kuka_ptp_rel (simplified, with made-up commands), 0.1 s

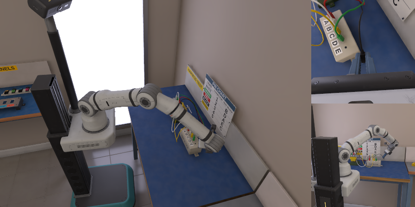R joints 32 59 63 36 74 58, 684 -242 104, 15 57 -81, 97 -26 0, 10. Torso joints 568. Base. Camera 274 -946 1047, 12 75 -64, 99 -15 2

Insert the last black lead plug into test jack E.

PTP_REL {A1 1.03, A2 -0.78, A3 2.58, A4 3.76, A5 0.00, A6 -1.62}
GRIP(0.2)
